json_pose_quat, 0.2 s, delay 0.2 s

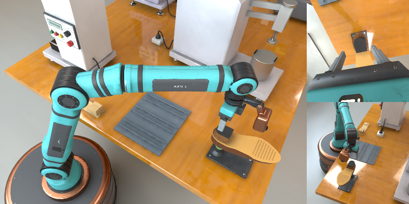R 803 181 245, 1 0 -100, 33 94 0, 78. Base. Camera 662 -421 1001, -15 63 -76, 97 25 1
{"arm": {"position": [0.803, 0.181, 0.245], "rotation": [0.004, 0.168, 0.986, 0.001], "gripper": 0.078}, "base": [0.000, 0.000, 0.000]}

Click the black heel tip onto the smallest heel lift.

{"arm": {"position": [0.760, 0.170, 0.288]}}
